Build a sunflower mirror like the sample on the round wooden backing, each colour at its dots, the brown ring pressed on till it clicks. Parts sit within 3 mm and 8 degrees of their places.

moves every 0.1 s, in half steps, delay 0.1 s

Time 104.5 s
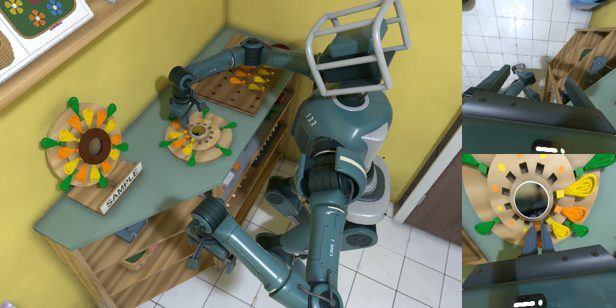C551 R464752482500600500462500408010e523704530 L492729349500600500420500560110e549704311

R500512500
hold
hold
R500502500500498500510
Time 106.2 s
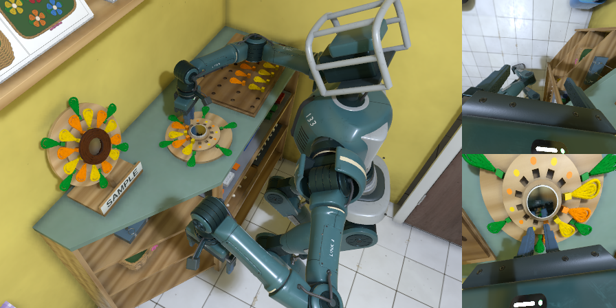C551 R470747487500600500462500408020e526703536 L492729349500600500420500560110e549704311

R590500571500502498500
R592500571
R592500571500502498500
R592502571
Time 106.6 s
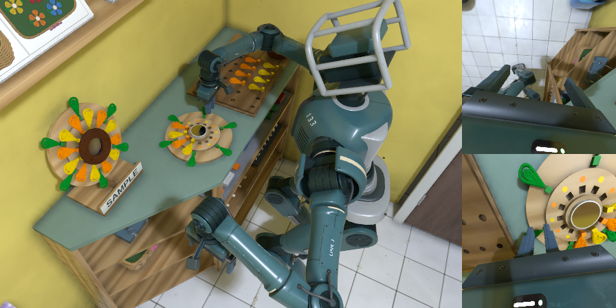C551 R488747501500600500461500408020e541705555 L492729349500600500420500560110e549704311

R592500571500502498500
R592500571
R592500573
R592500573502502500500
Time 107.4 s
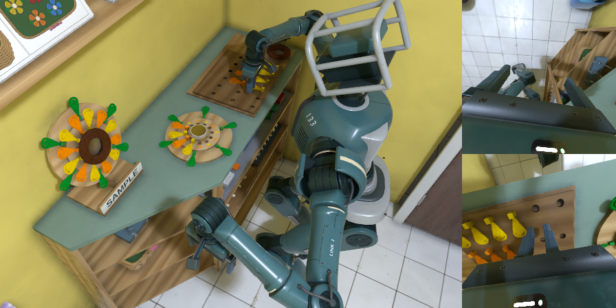C551 R529748532500600500458500409020e594701576 L492729349500600500420500560110e549704311

R538508529
R518506514
hold
hold
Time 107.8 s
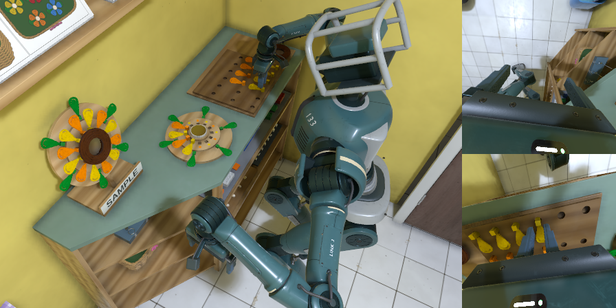C551 R536749538500600500458500409020e602700575 L492729349500600500420500560110e549704311

hold
R500512498500502500500
R500522498
R500522500
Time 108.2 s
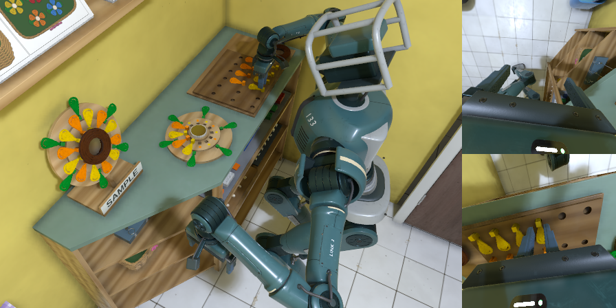C551 R536750537500600500457500410020e602700575 L492729349500600500420500560110e549704311

R500516500
R500510500
R500506500
hold
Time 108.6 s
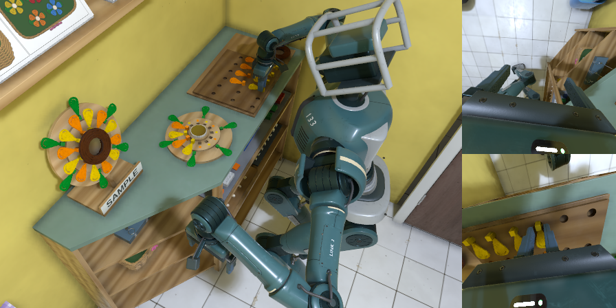C551 R536753538500600500457500410020e602701575 L492729349500600500420500560110e549704311

hold
R500500500500500500480
hold
hold
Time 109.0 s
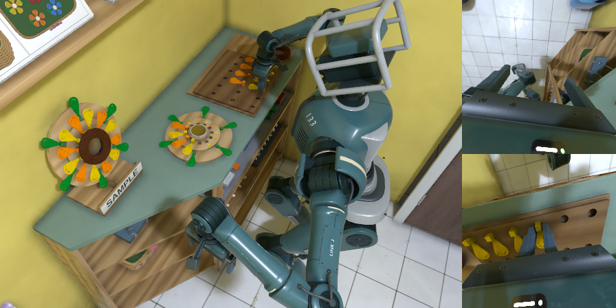C551 R536754538500600500457500410012e602701575 L492729349500600500420500560110e549704311

hold
hold
hold
R500480500
R498462498
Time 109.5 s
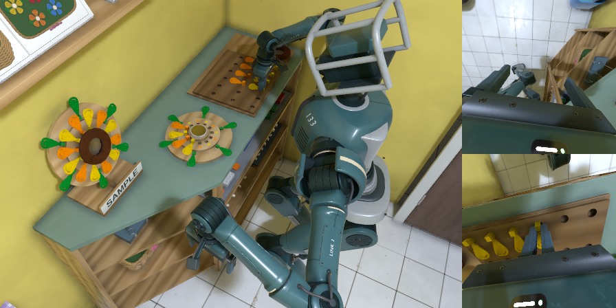C551 R536752538500600500457500410010e602700575 L492729349500600500420500560110e549704311

R489458491500504500500
R473466481500508500500
R449476462500512500500
R424484445500516500500e384508495
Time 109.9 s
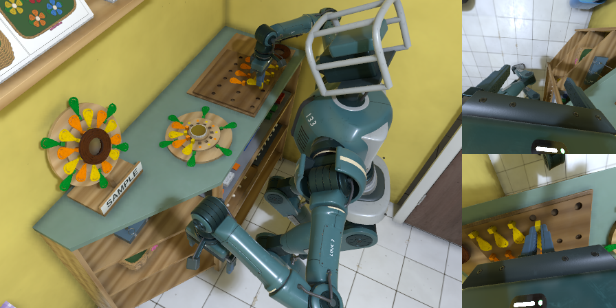C551 R533745535500600500454500411010e597701576 L492729349500600500420500560110e549704311

R407492431500518500500e363506481
R400496426500518500500e363504469
R398500424498518500500
R398500424498520500500
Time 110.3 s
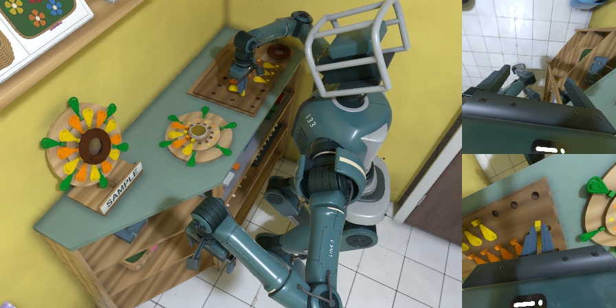C551 R510744518501600500441501419010e563703570 L492729349500600500420500560110e549705311

R400500424498520502500
R398500424500518502500
R396502425500518502500
R398502426500518502500
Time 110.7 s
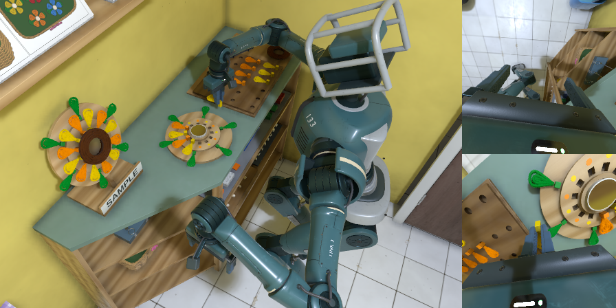C551 R491743504501600500432501427010e546703559 L492729349500600500420500560110e549705311

R404502430498520502500
R413502437498518502500
R436508456498514502500
R458514473500510502500
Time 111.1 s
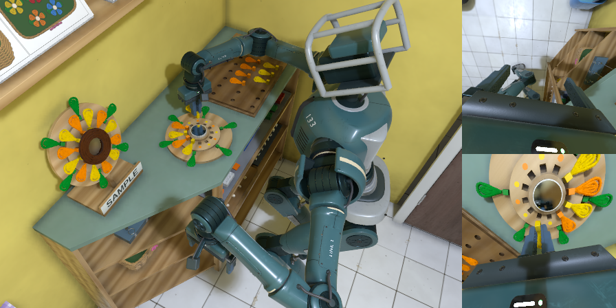C551 R471744489501600500422501437010e527702538 L492729349500600500420500560110e549705311

R481512490
R494506497
hold
hold
R500510500
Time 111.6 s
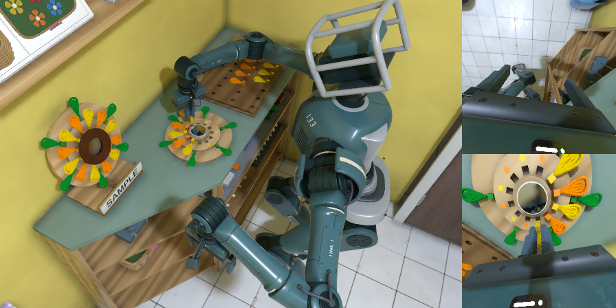C551 R469746488500600500421500439010e526702536 L492729349500600500420500560110e549705311

R502520500
R500522500
R500516500
R500512500
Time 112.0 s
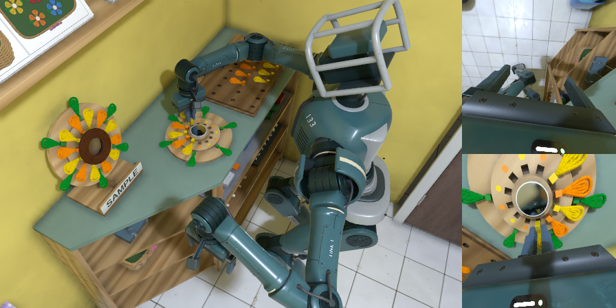C551 R469749488500600500421500439010e526704536 L492729349500600500420500560110e549705311

R500510500
R500510500
R500510500
R500512500
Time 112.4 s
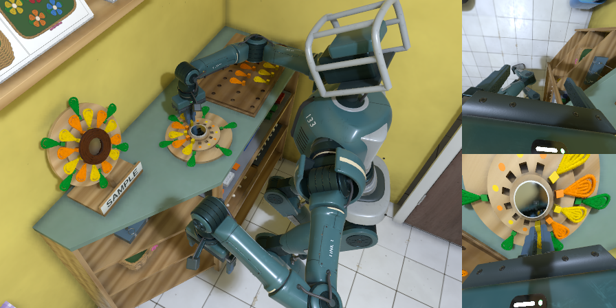C551 R469751488500600500421500439010e526705536 L492729349500600500420500560110e549705311

R500512500
hold
hold
R500502500500500500510
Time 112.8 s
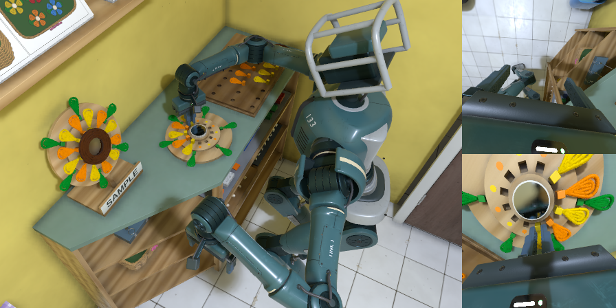C551 R469753488500600500421500439010e526706536 L492729349500600500420500560110e549705311

R500502500500500500505
hold
hold
R500498500
R500488500
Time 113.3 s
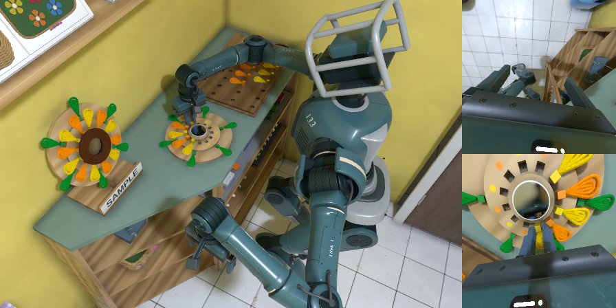C551 R469753488500600500421500439015e526706536 L492729349500600500420500560110e549705311

R500478500498500500505
R500474500
R502476502
R509484511502498500500
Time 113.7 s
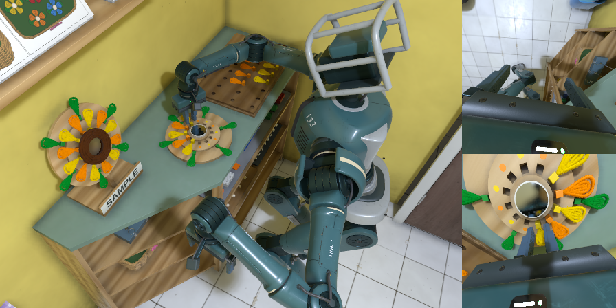C551 R469749488500600500421500439020e526703537 L492729349500600500420500560110e549705311

R519494526502494500500
R539500551500488500500
R558502571500482500500
R567500582500480500500
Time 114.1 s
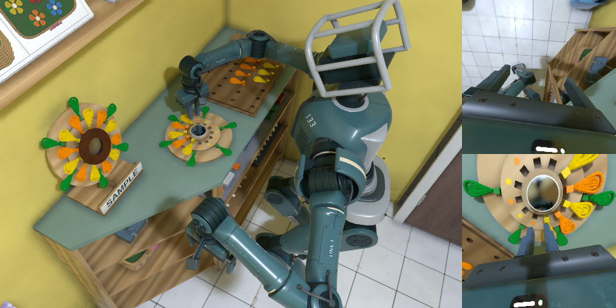C551 R473748493500600500424500435020e530703543 L492729349500600500420500560110e549705311

R571500584500480498500
R571500584500482498500
R569500584500482498500
R567500584500480500500
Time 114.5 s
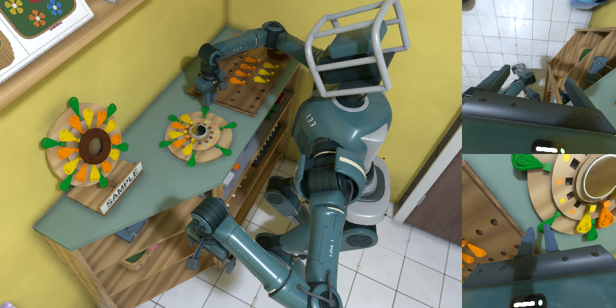C551 R488748511500600500434500425020e545704559 L492729349500600500420500560110e549705311

R569500586502480500500
R569500586502480498500
R569500584502482498500
R567500584500482500500
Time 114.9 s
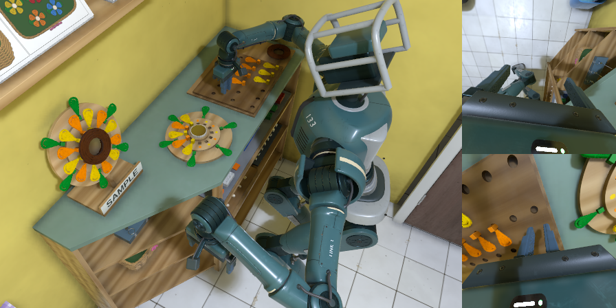C551 R504748531500600500447500415020e570704572 L492729349500600500420500560110e549705311

R564500578500482500500
R548504558500486498500
R531510536502490498500
R514508518
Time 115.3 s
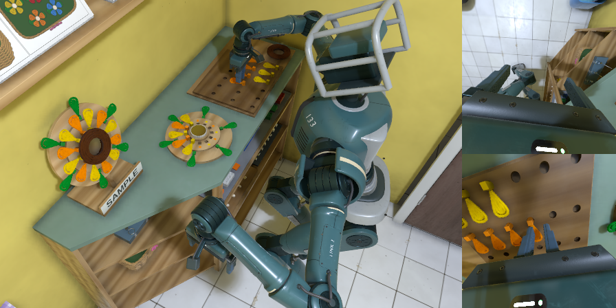C551 R515748544500600499456499410020e584703575 L492729349500600500420500560110e549705311

hold
hold
hold
R500510500
R500522500500502500500
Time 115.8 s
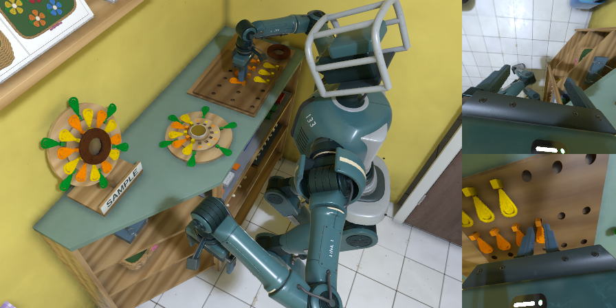C551 R517749547500600500458500409020e587703575 L492729349500600500420500560110e549705311

R500524500
R500518500
R500510502
R500504500
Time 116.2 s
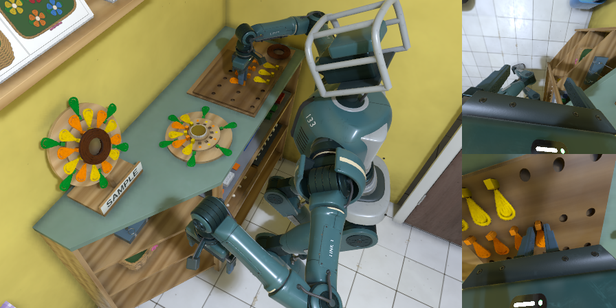C551 R517753547501600500457500410020e587704575 L492729349500600500420500560110e549705311

R500502500
R500500500500500500480
R500500500
hold
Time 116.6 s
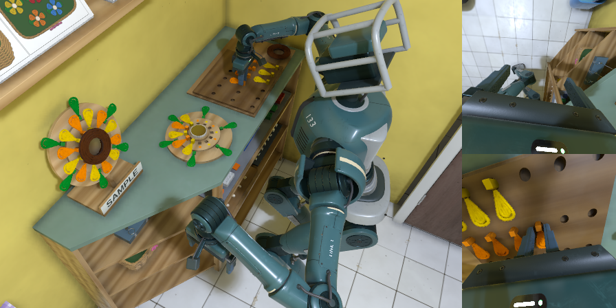C551 R517754547500600500457500410018e587704575 L492729349500600500420500560110e549705311

hold
hold
hold
R500480500
R498462498e494484501
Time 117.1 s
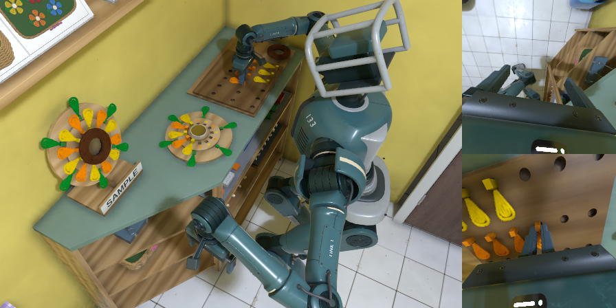C551 R517754547500600500457500410010e587704575 L492729349500600500420500560110e549705311

R491458489500508500500
R481466474500516500500
R463476448500530500500
R444482425498540500500
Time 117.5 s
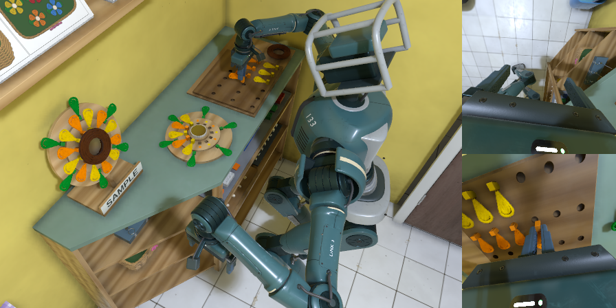C551 R514745543500600500450500414010e580702574 L492729349500600500420500560110e549705311

R432492410498546500500
R427498402498546500500
R425500399500546500500
R424500397500548500500
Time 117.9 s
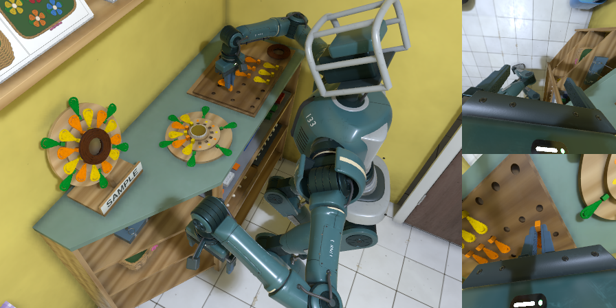C551 R500744524501600500424500434010e556703566 L492729349500600500420500560110e549705311

R425500399498548500500
R425500401498548502500
R427500404500546502500e420488424
R437502415500544502500
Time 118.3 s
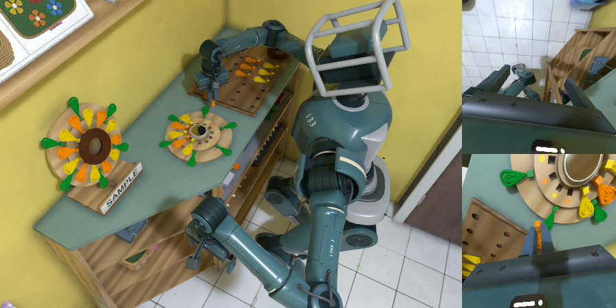C551 R484744502501600500407501464010e536702551 L492729349500600500420500560110e549705311

R454508439498536502500
R471514463498524500500
R486512484
R495506495500504500500
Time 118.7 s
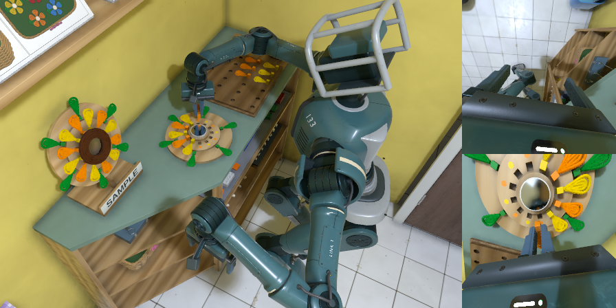C551 R476745491500600500401500485010e530702543 L492729349500600500420500560110e549705311

hold
hold
hold
hold
R500508500
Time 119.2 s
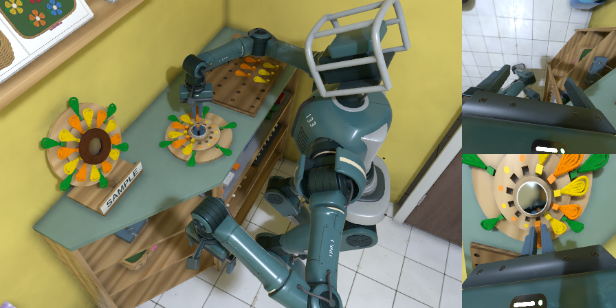C551 R475746490500600500401500487010e529702542 L492729349500600500420500560110e549705311

R500516500
R500520500
R500518498
R500514498
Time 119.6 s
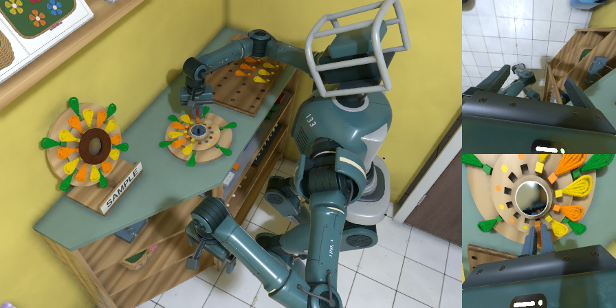C551 R475749490500600500401500487010e529703542 L492729349500600500420500560110e549705311

R500510500
R500510500
R500510500
R500512500
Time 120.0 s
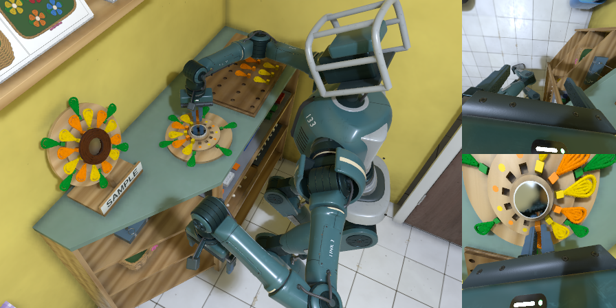C551 R475751490501600500401501487010e529705542 L492729349500600500420500560110e549705311

R500510500
R500508500
hold
hold
R500502500500500500510
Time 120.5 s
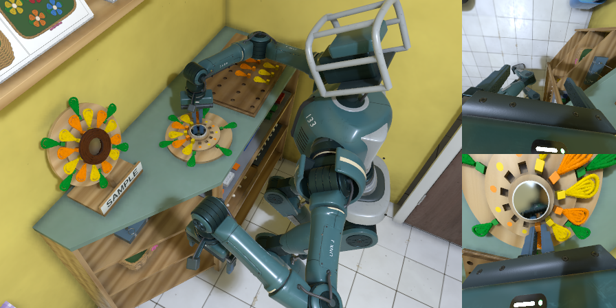C551 R475753490500600500401500487010e530705542 L492729349500600500420500560110e549705311

R500502500500500500505
hold
hold
R500494500
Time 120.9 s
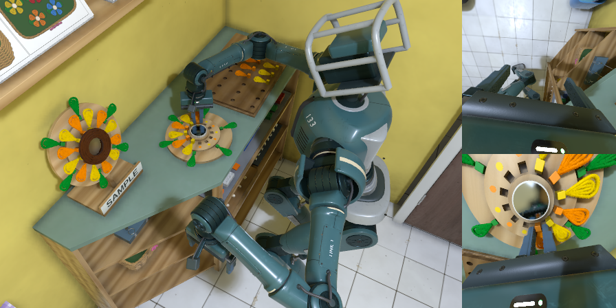C551 R475753490500600500401500487015e530706542 L492729349500600500420500560110e549705311

R500482500
R500474500500500500505
R500474500
R505480505500496500500
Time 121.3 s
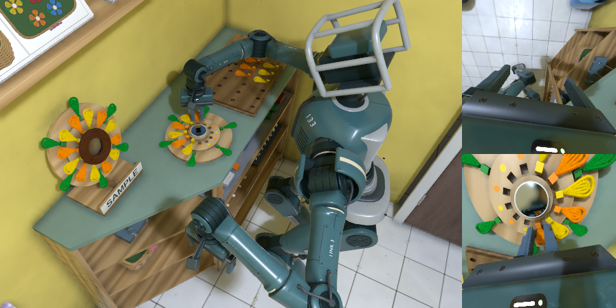C551 R475749490500600500401500487020e529704542 L492729349500600500420500560110e549705311

R516490514500492500500
R536498532500484500500
R559500553500474500500
R575500569500468500500
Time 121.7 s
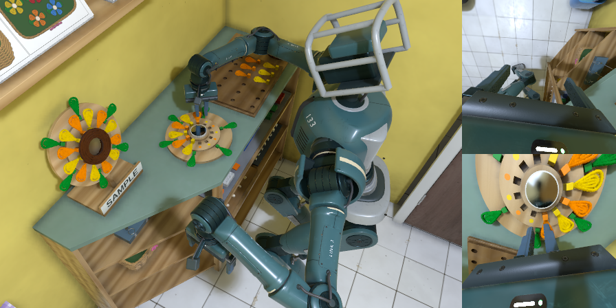C551 R480747495500600500402500478020e532703546 L492729349500600500420500560110e549705311

R582502572500466500500
R586502574500464500500
R586500576500464500500
R584500576502464498500
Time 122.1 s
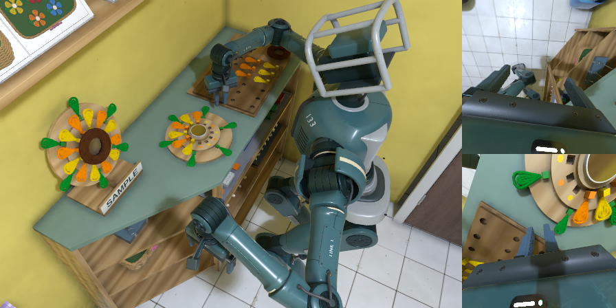C551 R498748510499600500411499454020e549704561 L492729349500600500420500560110e549705311

R584500574502464498500
R584500574500464498500
R584500576500464500500
R584502576502466500500
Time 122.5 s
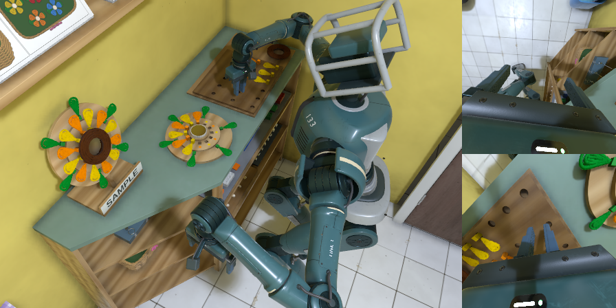C551 R518747528499600500428499430020e578703574 L492729349500600500420500560110e549705311

R584500574502466498500
R582500574502464498500
R580500572502464498500
R568502560500470500500
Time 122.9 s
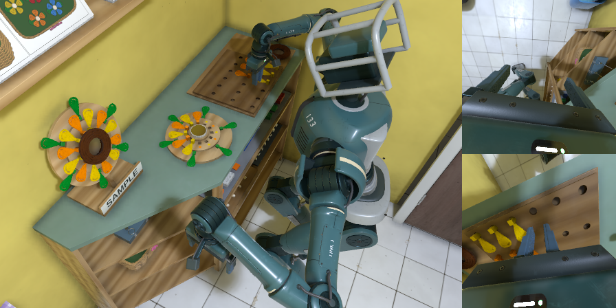C551 R533748542500600500446500416020e597701576 L492729349500600500420500560110e549705311

R546508543500478500500
R525510523502488500500
R509506509502496498500
hold
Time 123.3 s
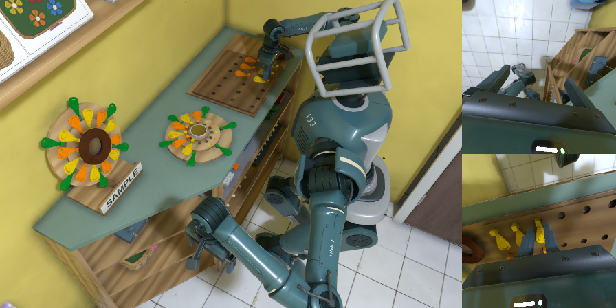C551 R542749549500600500458500409020e614698573 L492729349500600500420500560110e549705311

hold
R500500500500500500500
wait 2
R500510500
R500520498500502500500
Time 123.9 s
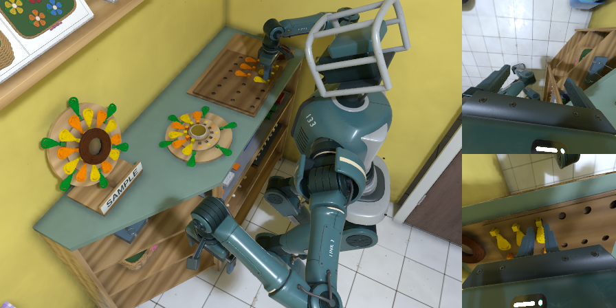C551 R542749549500600500458500409020e614698573 L492729349500600500420500560110e549705311

R500522498
R500516500
R500510500
hold
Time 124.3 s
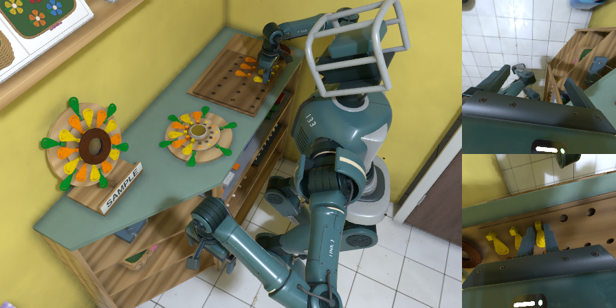C551 R542753549500600500457500410020e614698573 L492729349500600500420500560110e549705311

R500502500
R500500500500500500480
hold
R500500500
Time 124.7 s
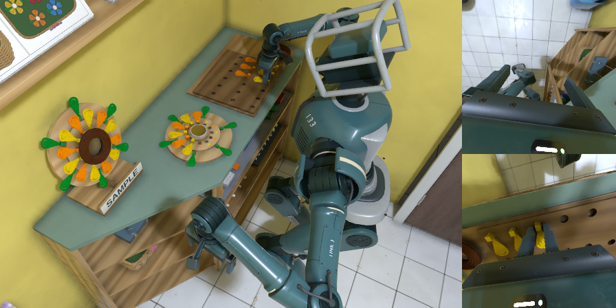C551 R542754549500600500457500410011e614698573 L492729349500600500420500560110e549705311

hold
hold
hold
R500480500
R500462498
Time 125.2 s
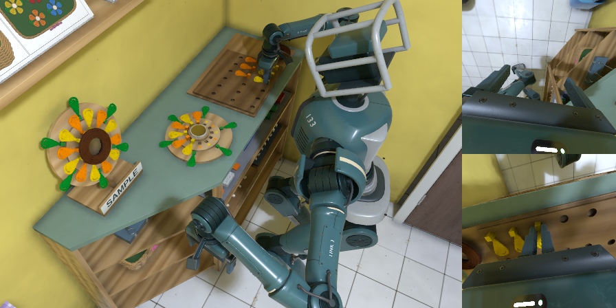C551 R542753549500600500457500410010e614698573 L492729349500600500420500560110e549705311

R491458489500508500500
R477468477500520500500
R454476455500538500500
R433484434498552500500
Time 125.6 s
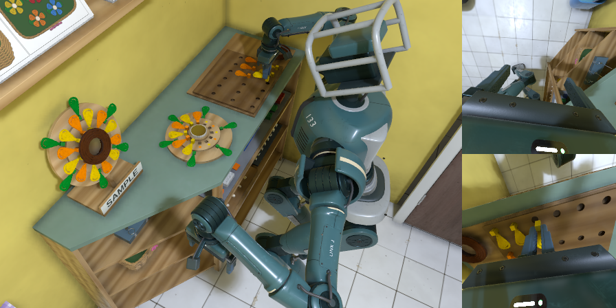C551 R540746547500600500451500413010e610699574 L492729349500600500420500560110e549705311

R419492420498560500500e368510507
R412498412498562500500e358504492
R410500409498562500500
R410500409498562500500
